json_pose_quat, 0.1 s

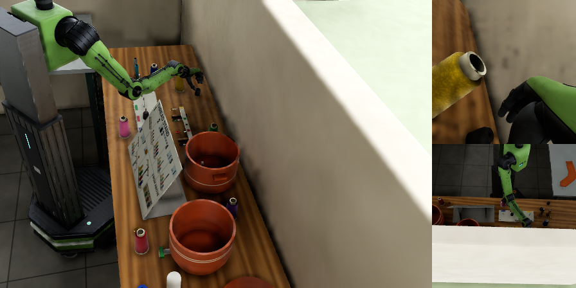R 673 -295 68, 25 -33 -91, 96 16 21, 44, tips 15 18 124, 24 76 126, 6 76 126, -10 40 66. Camera -775 -1329 1316, 62 37 -69, 58 -81 9
{"arm": {"position": [0.673, -0.295, 0.068], "rotation": [0.211, 0.647, 0.732, -0.043], "gripper": 0.044, "thumb": [0.015, 0.018, 0.124], "index": [0.024, 0.076, 0.126], "middle": [0.006, 0.076, 0.126], "ring": [-0.010, 0.040, 0.066]}}

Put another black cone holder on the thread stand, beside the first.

{"arm": {"position": [0.675, -0.293, 0.068], "rotation": [0.212, 0.647, 0.731, -0.042], "gripper": 0.043}}
